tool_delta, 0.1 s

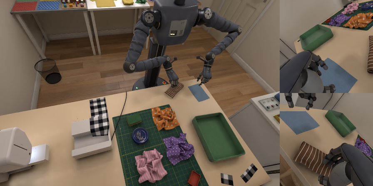R 348 885 751, 9 99 -11, 60 -14 -79, 28, tips 15 25 124, 21 68 125, 4 68 126, -12 69 122, -27 71 109. L 565 849 751, -20 96 -17, 2 18 98, 25, tips 15 -19 124, 15 -75 125, 6 -43 74, -10 -40 66, -22 -39 60. Base. Camera 1677, 6 81 58, 100 -8 0

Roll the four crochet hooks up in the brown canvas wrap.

R498498504492500497501t500500500i500500500m500500500r500500499l500500500 L500500500500500500499t500500500m500500501r500500500l500500499 B500500500
